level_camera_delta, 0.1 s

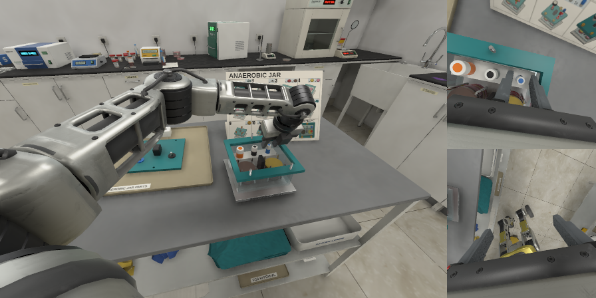R 361 92 40, 0 100 0, 68 0 -73, 110. L 159 348 468, -8 90 43, 98 0 20, 30. Base. Camera 452, 0 62 78, 100 0 0

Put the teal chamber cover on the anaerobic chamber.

R500500500 L497467500499500500500 B500500500
